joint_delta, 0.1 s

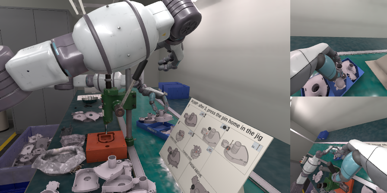R joints 135 30 -68 33 125 -91 27, 944 -225 1202, -45 79 -42, 88 31 -36, 72, tips 21 11 153, 30 104 155, 6 104 154. L joints 120 23 -80 44 99 -43 27, 1102 102 888, 4 -60 -80, -100 -4 -1, 19, tips 22 -38 153, 34 -78 155, 8 -77 154. Torso joints 284. Base. Camera 724 -904 1231, 26 94 -23, 96 -27 1

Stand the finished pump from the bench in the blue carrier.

R500501500502500501501499t500499500i500500500m500500500 L490499487499505517490485t503479494i498512496m500509496 B500500500
